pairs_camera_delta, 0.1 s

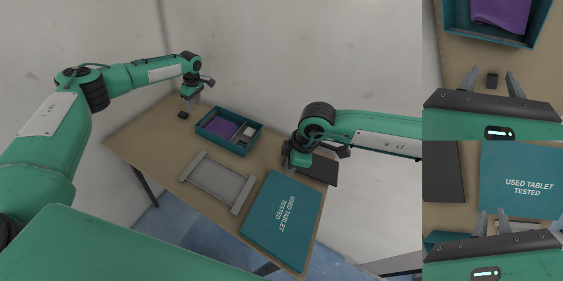R 248 93 574, 0 67 74, -29 71 -64, 21. L -80 -159 833, 0 67 74, -55 62 -56, 56. Base. Head 17 48. Camera 1401, 0 -67 -74

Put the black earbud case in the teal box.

R: position x=+0 y=+0 z=+0 | L: position x=-45 y=-15 z=+13 rotation rx=-0.1 ry=-0.3 rz=-0.2 | base forward=+0 left=+0 turn_left=+0.0
